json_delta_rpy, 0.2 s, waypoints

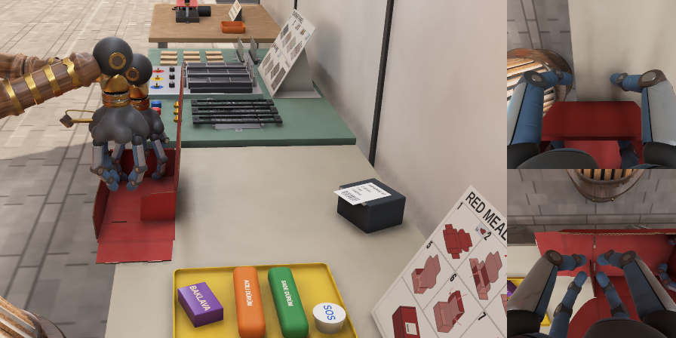R 485 -116 117, 1 1 -100, 73 68 1, 34, tips 0 -26 179, 27 0 179, 0 27 179, -26 0 180. L 515 162 22, 0 7 -100, 73 68 5, 101, tips 0 60 179, 60 0 179, 3 -61 177, -57 0 177. Base. Camera 584 -1379 705, 14 90 -41, 99 -14 3

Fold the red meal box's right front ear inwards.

{"right": {"position": {"x": -53.9, "y": -14.5, "z": 9.7}, "rotation": {"roll": 6.8, "pitch": -11.0, "yaw": -2.0}, "grip": 0.09, "thumb": {"thumb_x": 0.0, "thumb_y": 8.7, "thumb_z": -1.7}, "index": {"index_x": -11.8, "index_y": 0.0, "index_z": -2.8}, "middle": {"middle_x": 0.0, "middle_y": -11.4, "middle_z": -3.1}, "ring": {"ring_x": 11.0, "ring_y": 0.0, "ring_z": -3.2}}, "left": {"position": {"x": -1.9, "y": 3.2, "z": -12.9}, "rotation": {"roll": 2.0, "pitch": -0.1, "yaw": 0.3}, "grip": 0.51, "thumb": {"thumb_x": 0.0, "thumb_y": 0.4, "thumb_z": -0.1}, "index": {"index_x": 0.3, "index_y": 0.7, "index_z": 0.4}, "middle": {"middle_x": -5.0, "middle_y": 1.0, "middle_z": 3.0}, "ring": {"ring_x": -6.8, "ring_y": 1.6, "ring_z": 4.2}}, "base": {"forward": 0.0, "left": -0.1, "turn_left": 0.0}}
